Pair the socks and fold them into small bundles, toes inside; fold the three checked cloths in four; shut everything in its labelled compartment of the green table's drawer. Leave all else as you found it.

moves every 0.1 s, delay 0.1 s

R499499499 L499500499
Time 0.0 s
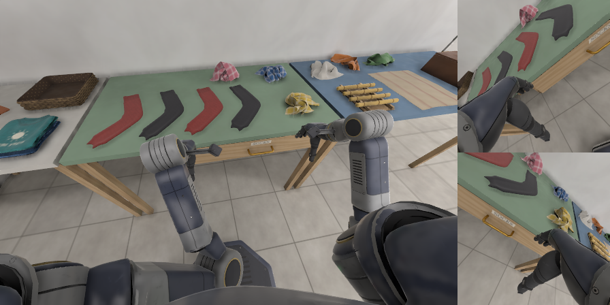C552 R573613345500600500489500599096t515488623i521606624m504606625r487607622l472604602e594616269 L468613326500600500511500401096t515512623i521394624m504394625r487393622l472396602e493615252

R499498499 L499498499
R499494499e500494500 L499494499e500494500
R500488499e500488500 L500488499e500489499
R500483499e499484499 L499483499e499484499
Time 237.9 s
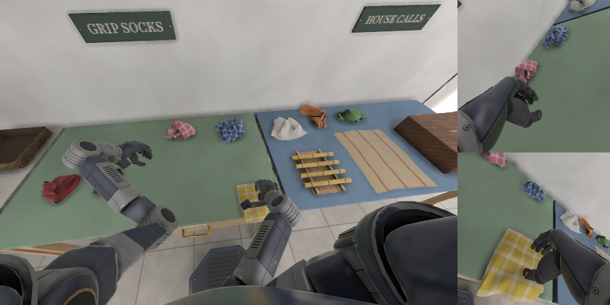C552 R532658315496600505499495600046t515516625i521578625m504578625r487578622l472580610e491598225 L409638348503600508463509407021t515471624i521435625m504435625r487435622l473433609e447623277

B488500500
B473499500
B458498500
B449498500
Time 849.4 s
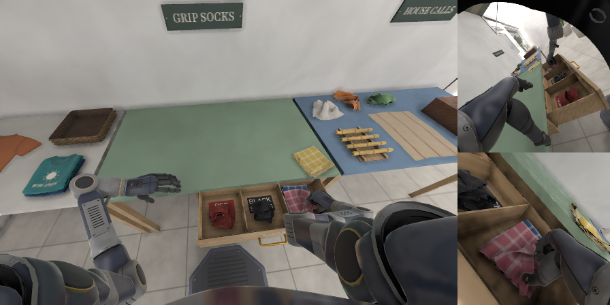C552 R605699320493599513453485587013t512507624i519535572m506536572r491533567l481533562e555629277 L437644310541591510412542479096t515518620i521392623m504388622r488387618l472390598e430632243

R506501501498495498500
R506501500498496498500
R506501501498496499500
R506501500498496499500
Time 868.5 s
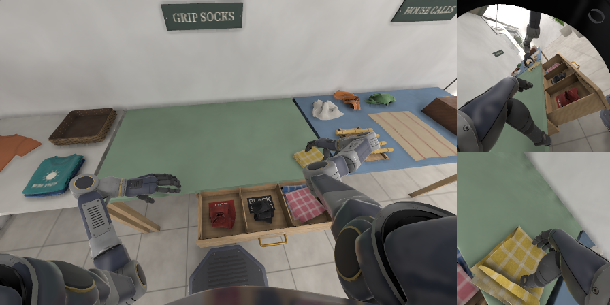C552 R613662371499600501445499583075t515502624i521592625m504592625r488593622l473591609e571604306 L437644310541591510412542479096t515518620i521392623m504388622r488387618l472390598e430632242

hold
R499499499
hold
hold
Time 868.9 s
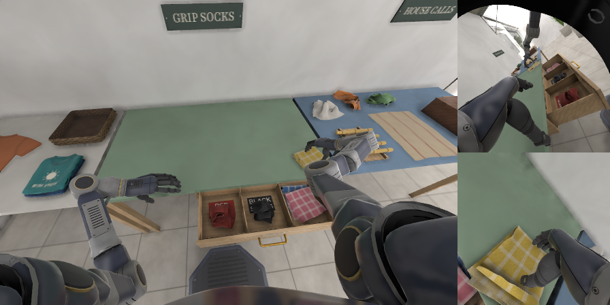C552 R613663372499600501445499583075t515502624i521592625m504592625r488593622l473591609e571604306 L437644310541591510412542479096t515518620i521392623m504388622r488387618l472390598e430632243

R500501499
R500504499
R499506500
R499507500
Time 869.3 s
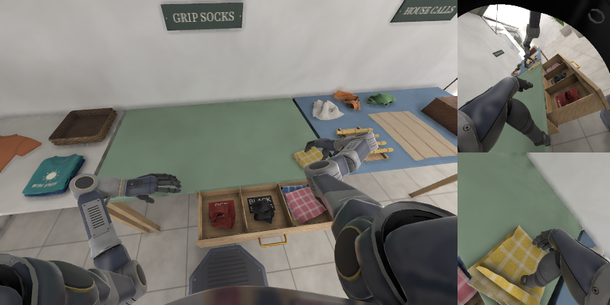C552 R613664372499600501445499583075t515502624i521592625m504592625r488593622l473591609e571604306 L437644310541591510412542479096t515518620i521392623m504388622r488387618l472390598e430632243

R499507500
R499507500
R499506500
R499504500
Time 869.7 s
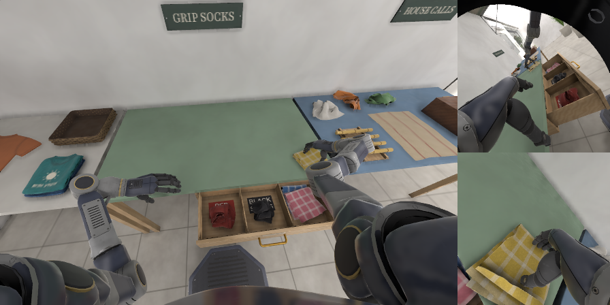C552 R613667372499600501445499583075t515502624i521592625m504592625r488593622l473591609e572604305 L437644310541591510412542479096t515518620i521392623m504388622r488387618l472390598e430632243

hold
R500500499
hold
hold
R497499500500502500500
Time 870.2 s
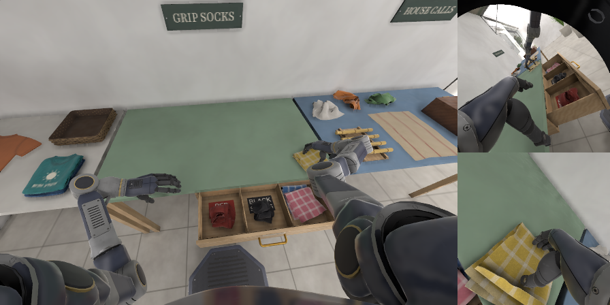C552 R613669373499600501445499583075t515502624i521592625m504592625r488593622l473591609e573604305 L437644310541591510412542479096t515518620i521392623m504388622r488387618l472390598e430632243

R495499500500504500500
R492499501500506500500e485505502
R491499501500508500500e482506501
R490499501500508500500e482507499
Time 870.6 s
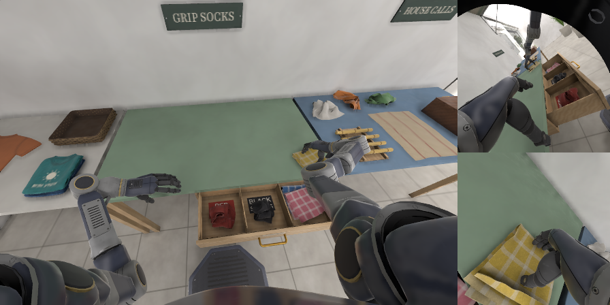C552 R610669373499600501451499587075t515502624i521592625m504592625r488593622l473591609e569605305 L437644310541591510412542478096t515518620i521392623m504388622r488387618l472390598e430632243

R491499501500508500500
R493500501500509500500
R494499500501509500500
R494499500500508500500
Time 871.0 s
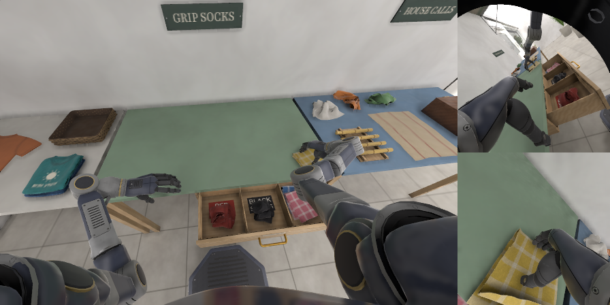C552 R607669374499600501463499593075t515502624i521592625m504592625r488593622l473591609e562609305 L437644310541591510412542479096t515518620i521392623m504388622r488387618l472390598e430632243

R494499500500508500500
R495499501500509500500
R495500500500509500500
R496499500500509500500
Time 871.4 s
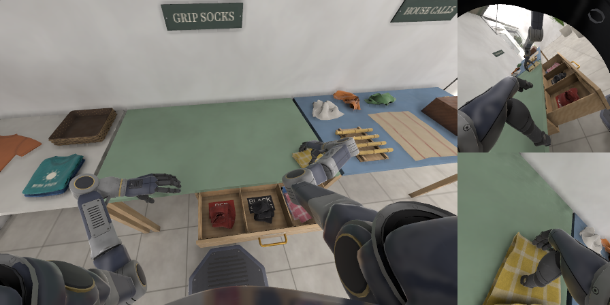C552 R605669375499600501476499597075t515502624i521592625m504592625r488593622l473591609e556611303 L437644310541591510412542479096t515518620i521392623m504388622r488387618l472390598e430632243

R496499500500508500500
R497499500500508500500
R497499499500508500500
R499499499500507500500
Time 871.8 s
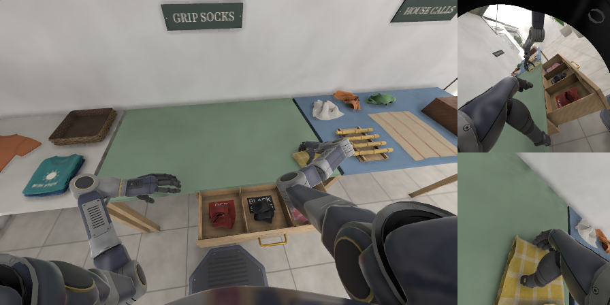C552 R604669375499600501488499599075t515502624i521592625m504592625r488593622l473591609e551613302 L437644310541591510412542479096t515518620i521392623m504388622r488387618l472390598e430632243

R499500499500504500500
R499500500501502500500
hold
R500499499500500500500
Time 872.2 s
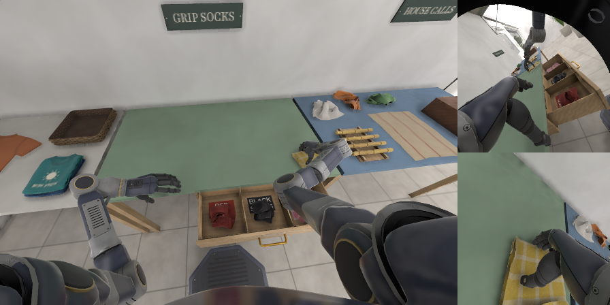C552 R603669375499600502494498600075t515502624i521592625m504592625r488593622l473591609e549614301 L437644310541591510412542479096t515518620i521392623m504388622r488387618l472390598e430632243

hold
hold
R500496499500499500500
R501493498500498500500
R505493497500496500500
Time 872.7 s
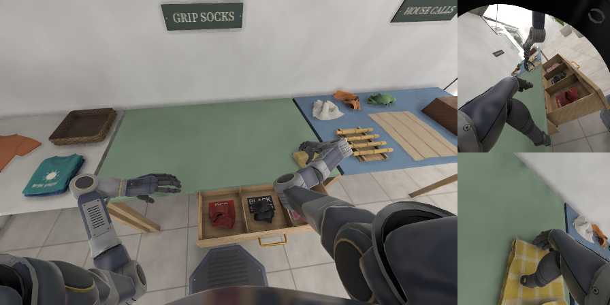C552 R603668375499600501493499600075t515502624i521592625m504592625r488593622l473591609e549614301 L437644310541591510412542479096t515518620i521392623m504388622r488387618l472390598e430632243

R508495495500494500500
R512497494500491500500
R516499493500489500500
R517499493501489500500
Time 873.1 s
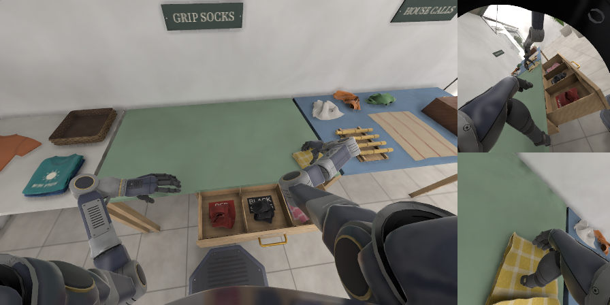C552 R608666373499600501482499598075t515502624i521592625m504592625r488593622l473591609e553613302 L437644310541591510412542479096t515518620i521392623m504388622r488387618l472390598e430632243

R515499494501489500500
R509500497500492500500
R502502498
R499504499
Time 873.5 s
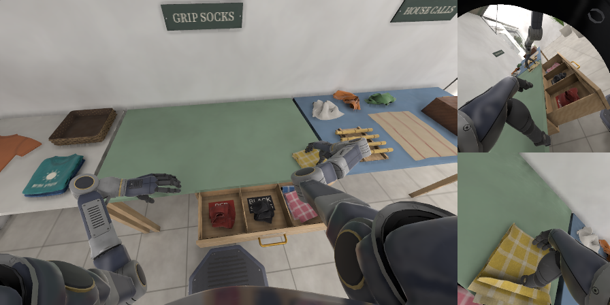C552 R613667372499600501469498595075t515502624i521592625m504592625r488593622l473591609e562610304 L437644310541591510412542479096t515518620i521392623m504388622r488387618l472390598e430632243

R499506499
R500506499
R500505499
hold
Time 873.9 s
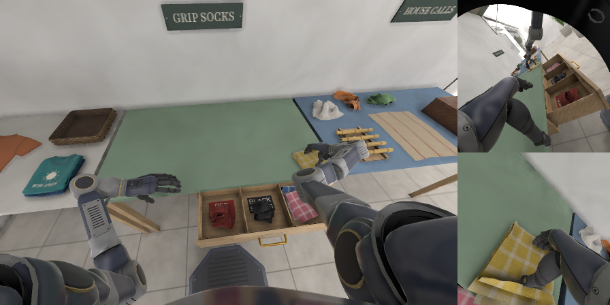C552 R613669372499600501469498595075t515502624i521592625m504592625r488593622l473591609e563610303 L437644310541591510412542479096t515518620i521392623m504388622r488387618l472390598e430632243

hold
hold
R498502499500501500500
R496502499500502500500e492501501
R493502500500504500500e488502500
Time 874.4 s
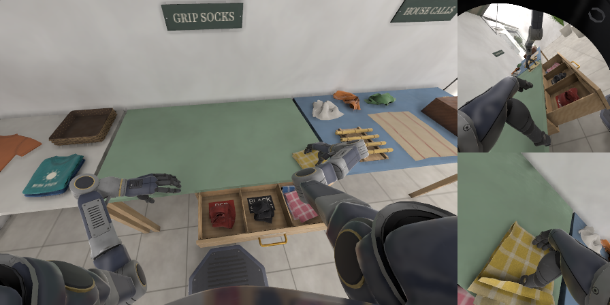C552 R612669372500600501470499595075t515501624i521592625m504592625r488593622l473591609e563610303 L437644310541591510412542479096t515518620i521392623m504388622r488387618l472390598e430632243

R490502501500506500500
R490502500500507501500t502502501
R491502500500507501500
R492502500500507500500t503502501m501501501
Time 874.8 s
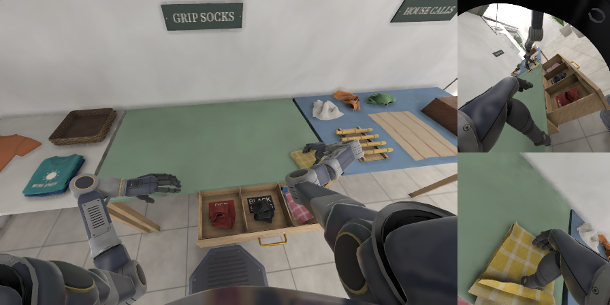C552 R610669372500600501477499597076t513501624i521592625m504592625r488593622l473591609e557612303 L437644310541591510412542479096t515518620i521392623m504388622r488387618l472390598e430632243

R492502500500507500500
R493502500500507501500
R493502500500507501500t502503500i500498500m500499500r500494500l500497501
R494502500500507500500t501507501i500495501m500498500
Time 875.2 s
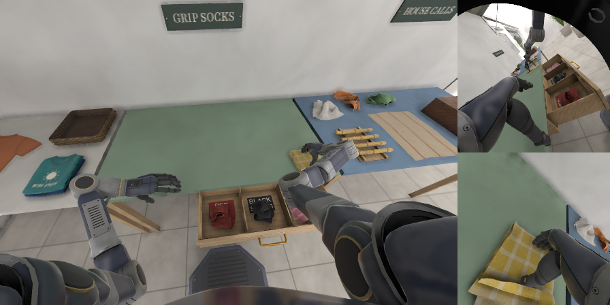C552 R607669373500600501488499599076t514501625i521592625m504592626r488593622l473591609e553613302 L437644310541591510412542479096t515518620i521392623m504388622r488387618l472390598e430632243

R494502500500507500500t501510501i500493501m500497500r500495500
R495502500500506501500t501508500i500496500r500497500
R497503500500504501500t502504500l499501499
R498503499t502501500r500498500l499500499
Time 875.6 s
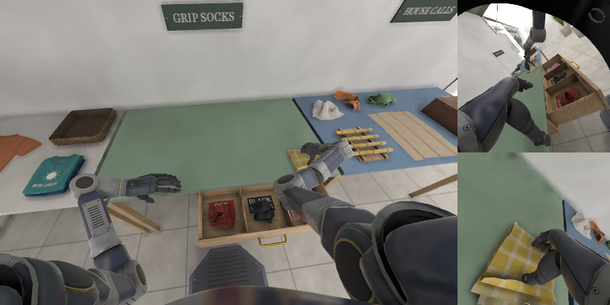C552 R605669374500600501498499600066t513507625i521586626m504590626r488586622l473587610e549615300 L438644310541591510412542479096t515518620i521392623m504388622r488387618l472390598e430632243

Rt502501500i500499500m500497500r500497500l499498499
Rt502500500
Rm500498500
Rr500498500l500500499
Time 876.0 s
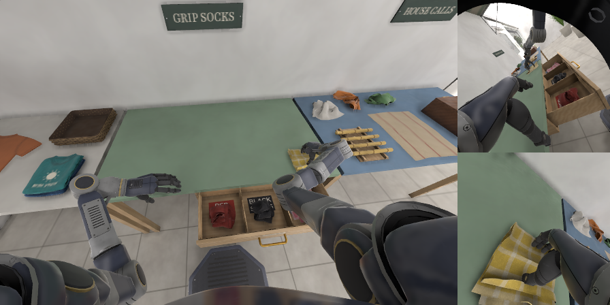C552 R605669374500600501499499600065t513506625i521585626m504588625r488583622l473583610e548615300 L437644310541591510412542479096t515518620i521392623m504388622r488387618l472390598e430632243

R498502499501502500500t502500500
R498502499501505500500i500501500
R496502499500508500500t502500500
R495502499500510500500m500499500
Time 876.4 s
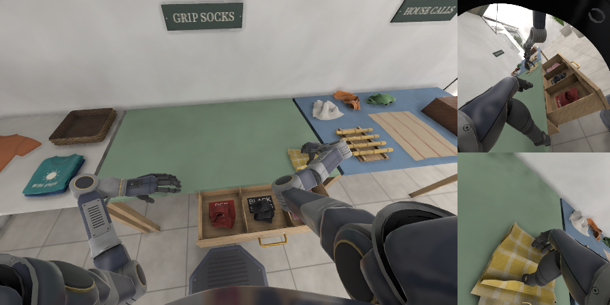C552 R605669374500600502502498600066t513505624i521585626m504588625r488582622l473583609e547615300 L437644310541591510412542479096t515518620i521392623m504388622r488387618l472390598e430632243

R495501499500512500500
R495501499500513501500
R495501499500513501500t502500500e486500497
R495501499500513500500e486499498
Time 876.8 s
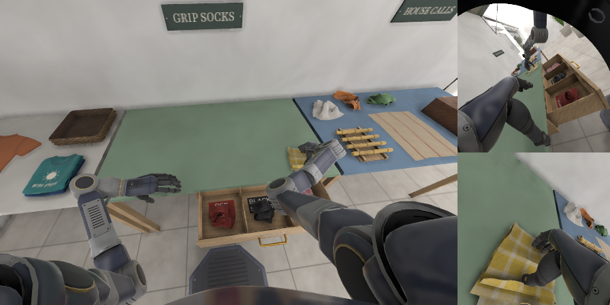C552 R603669374500600501519499598067t513505624i521586626m504588625r488581622l473583609e542617298 L438644310541591510412542479096t515518620i521392623m504388622r488387618l472390598e430632243

R495501499500513500500
R496501498500513500500
R496501498500513500500
R496501499500513500500
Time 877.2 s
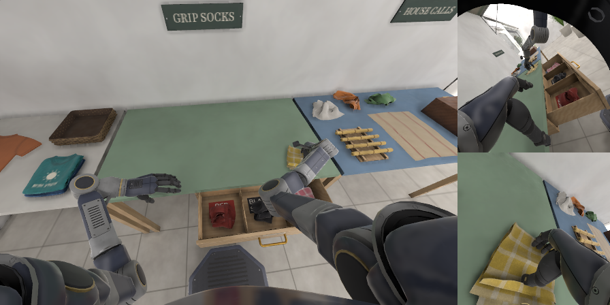C552 R601669374500600501538499593067t514505624i521586626m504588625r488581622l473583609e537616296 L438644310541591510412542479096t515518620i521392623m504388622r488387618l472390598e430632243

R496501499500513500500
R496501498500513500500
R496501498500513500500
R497501498500513500500
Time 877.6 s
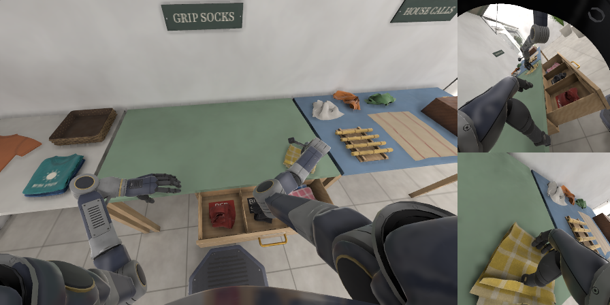C552 R600669374501600501555499584067t514505624i521586626m504588625r488581622l473583609e532616296 L438644310541591510412542479096t515518620i521392623m504388622r488387618l472390598e430632243

R497501499500513500500
R496501499500513500500
R497501498500513500500e491494503
R497501498500513500500
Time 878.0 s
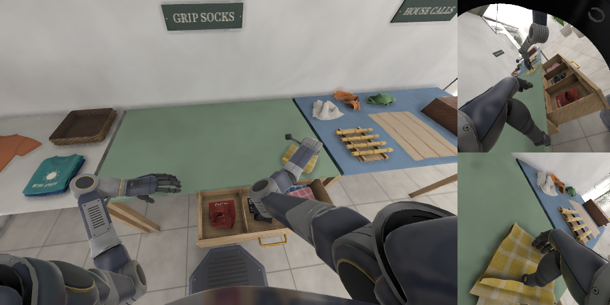C552 R599669374501600501570499571067t514505624i521586626m504588625r488581622l473583609e529614296 L438644310541591510412542479096t515518620i521392623m504388622r488387618l472390598e430632243

R497501498500513500500
R497501497500513500500
R497501497500513500500
R498501497500513500500
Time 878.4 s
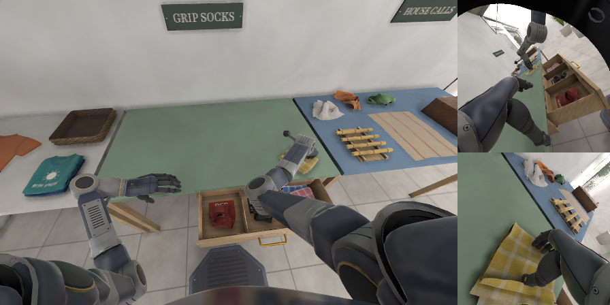C552 R598669373501600501582499557067t514505624i521586626m504587625r488581622l473583609e526612297 L438644310541591510412542479096t515518620i521392623m504388622r488387618l472390598e430632243

R498501496500513501500
R498501496500513500500
R498501496500513500500
R498501496500513500500
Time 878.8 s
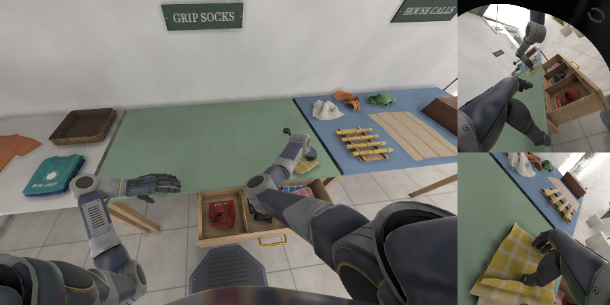C552 R597669372501600501592499540067t514505624i521586626m504587625r488581622l473583609e525611298 L438644310541591510412542479096t515518620i521392623m504388622r488387618l472390598e430632243

R499501495500513500500
R499501494500513500500
R499501493500513500500e499495505
R499501492500512500500
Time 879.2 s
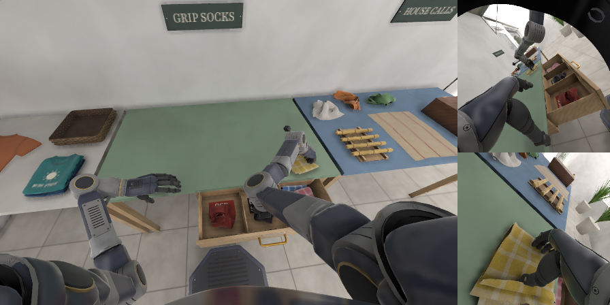C552 R596669370501600501598499522066t514505624i521586626m504587625r488581622l473583609e525610299 L438644310541591510412542479096t515518620i521392623m504388622r488387618l472390598e430632243

R499501493500511501500
R500501494500509500500i500499500
R501501495500505500500
hold
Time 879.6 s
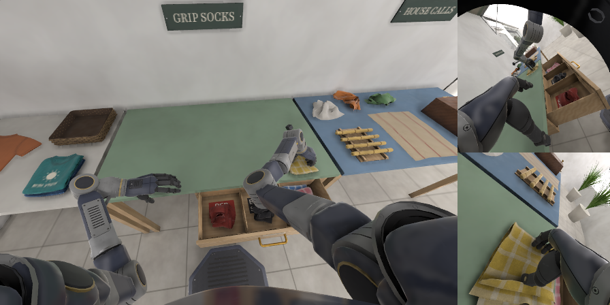C552 R596669368501600501600499506066t515505624i521586626m504587625r488581622l473583609e525609300 L438644310541591510412542479096t515518620i521392623m504388622r488387618l472390598e430632243

R500501498t500501500m500499500r500499500l500499500
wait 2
R500501497
R500501494
R500501491500501500500
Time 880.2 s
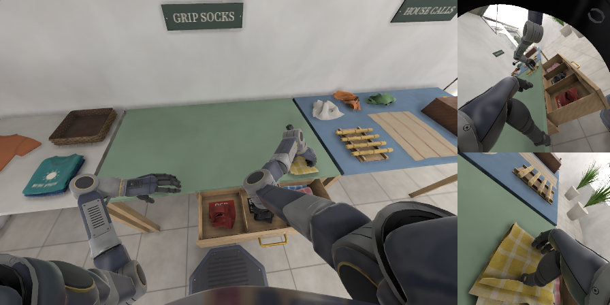C552 R596669367501600501600499505066t515505624i521585626m504587625r488581622l473582609e524609300 L438644310541591510412542479096t515518620i521392623m504388622r488387618l472390598e430632243

R500501490
R500501489
R500501489
R500501489
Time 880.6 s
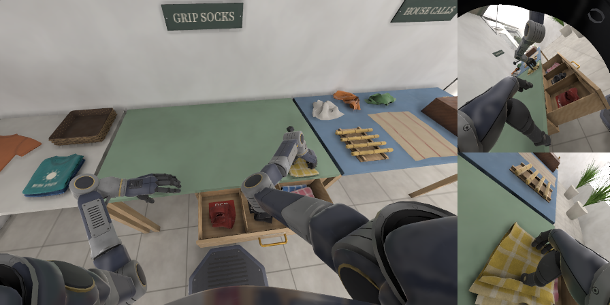C552 R596669364501600501600499504065t516505624i521585626m504586625r488581622l473582609e523610298 L438644310541591510412542479096t515518620i521392623m504388622r488387618l472390598e431632243

R500501489
R500501489
R500501489
R500501491
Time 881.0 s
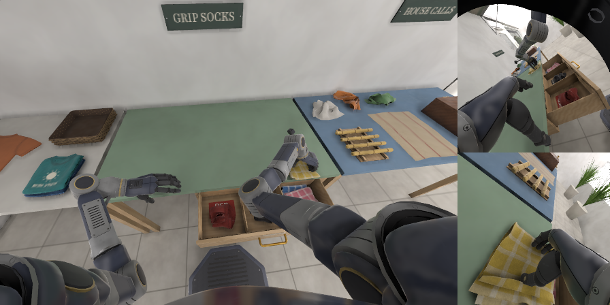C552 R596669360501600501600499504065t516505624i521585626m504586625r488581622l473582609e521612295 L438644310541591510412542479096t515518620i521392623m504388622r488387618l472390598e430632243

R500501493
hold
hold
hold
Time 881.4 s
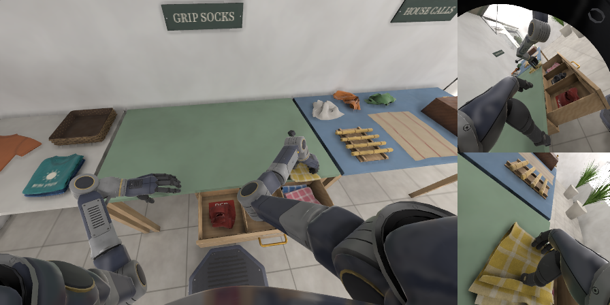C552 R596669357501600501600499504065t516505624i521585626m504586625r488581622l473582609e520613293 L438644310541591510412542479096t515518620i521392623m504388622r488387618l472390598e430632243

R500496498
R500491498
R500487499
R500487499t500496500i500507500m500506500r500512500l500511499e496493505
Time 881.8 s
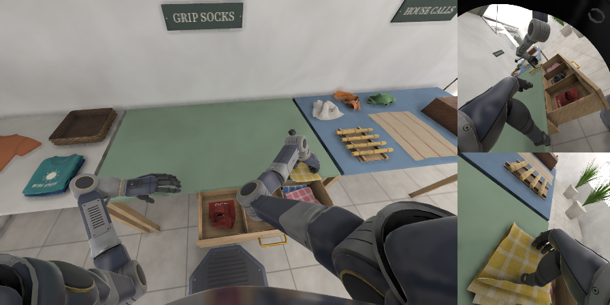C552 R596667357501600500600499504065t515506624i521585626m504586625r488581622l473582609e520613293 L438644310541591510412542479096t515518620i521392623m504388622r488387618l472390598e430632243

R500492499e497494505
Rr500509499e500498503
Rl500502499
R501500499500501500500
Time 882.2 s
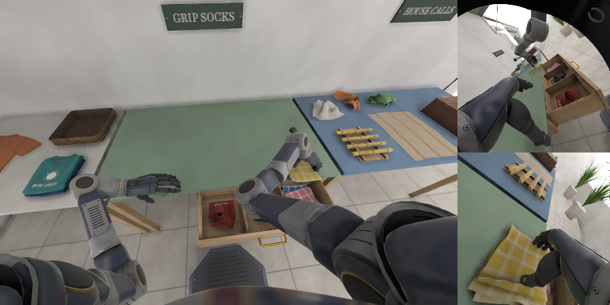C552 R596664357501600501600499504075t515502624i521592626m504592625r488592622l472593608e518611294 L438644310541591510412542478096t515518620i521392623m504388622r488387618l472390598e431632243

hold
hold
R500498499500496499500t500505500i500497500m500496500r500495500l500496501
R500496498501493498500t500512500i500489500m500488500r500487500l499488501
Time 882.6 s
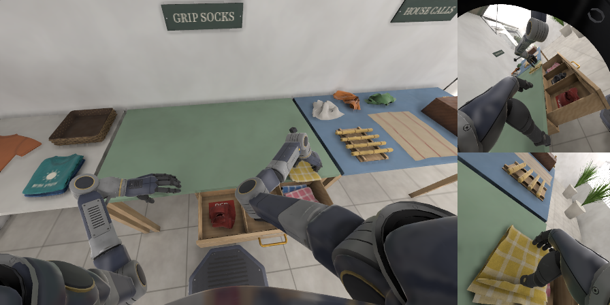C552 R596664357501600500600499504075t515502624i521592626m504592625r488592621l473590609e518611294 L438644310541591510412542479096t515518620i521392623m504388622r488387618l472390598e430632243

R500494497501490498500t500512500i500489500m500488500l499490500
R499493496501487497500t500511500i500489500m500488500r500488500
R500492495502485496500t500503500i500495500m500495500r500495500l500500499
R500493495502484497500t500503500i500495500m500495500r500496500l500498500
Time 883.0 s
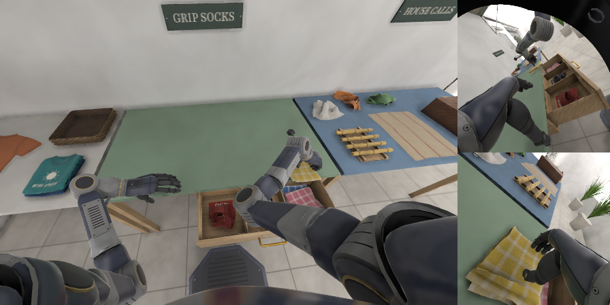C552 R595662356505600502598494521048t515515624i521579626m504578625r488577621l472579609e517614289 L438644310541591510412542479096t515518620i521392623m504388622r488387618l472390598e430632243

R500493495501485497500t500503500i500496500l500498500
R500494495501485496500t499500500i500499500m500499500
R500495495502485496500t500506499i500496499m500498499
R500496494502485496500t500502500i500499500m499500500
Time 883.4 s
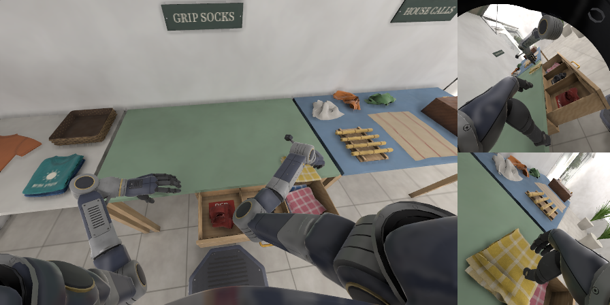C552 R596659354510599506590488543043t515517624i521575626m504575625r488575621l472577609e517619280 L438644310541591510412542479096t515518620i521392623m504388622r488387618l472390598e430632243

R500497494502485496500t500505500i500497500m500499500e508512479
R500498494502485497500t500499500i500501500m500501500
R500499494504485497500
R500500493505486496500
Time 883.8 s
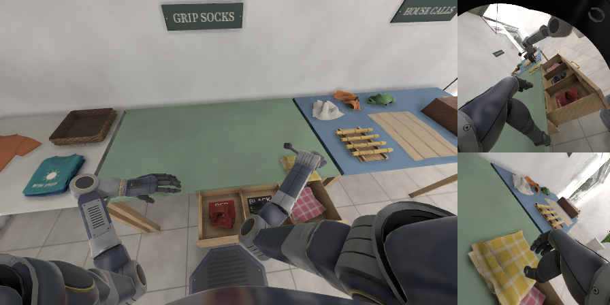C552 R595658352514598512576482562038t515520624i521573625m504574625r488575621l472577609e521625270 L438644310541591510412542479096t515518620i521392623m504388622r488387618l472390598e430632243

R500501492506486496500
R500501492507486497500e533514459
R500500493507486498500e523508468
R500499494506486497500
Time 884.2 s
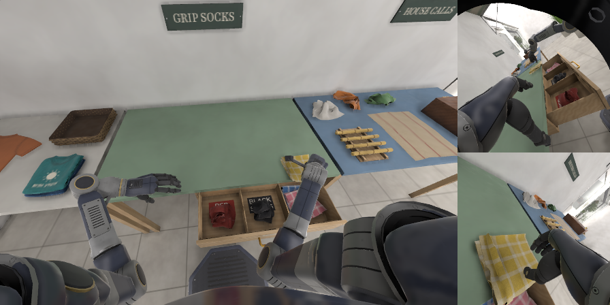C552 R595658350516596524560471575040t515519624i521574625m504575625r488575621l472577609e533632253 L437644310541591510412542479096t515518620i521392623m504388622r488387618l472390598e430632243

R500500493506486497500
R500501491507487497500
R501500491507487497500
R502500491506486496500e495498498
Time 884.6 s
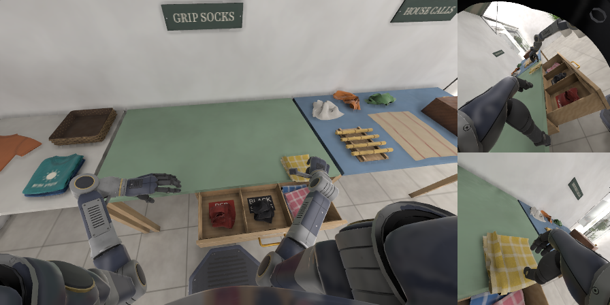C552 R595658348514592537542461582041t515519624i521574625m504575625r488575621l472577609e532632247 L438644310541591510412542479096t515518620i521392623m504388622r488387618l472390598e430632243

R502501491506486496500e496499501
R502501491507486497500e498500503
R501501492507486497500e501501504
R501500492507486497500e504501506
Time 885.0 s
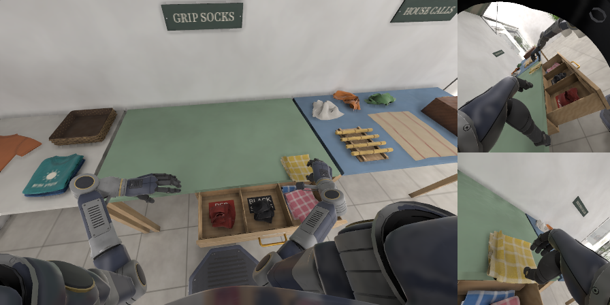C552 R596658345510587548522451584041t515519624i521574625m504575625r488575621l472577609e530631247 L437644310541591510412542478096t515518620i521392623m504388622r488387618l472390598e430632243

R502502491508486498500e508502506
R503504491509486499500e512503505
R502506491509487500500e515503504
R502507491508488500500e517503502
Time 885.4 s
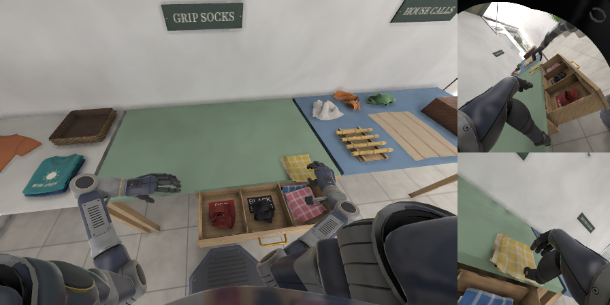C552 R596659342501580560503440580041t515519624i521574625m504575625r488575621l472577609e533632250 L437644310541591510412542479096t515518620i521392623m504388622r488387618l472390598e430632243

R502507492506490500500e518503499
R502505494505492500500e515503498
R500503496503495500500e509501498
hold
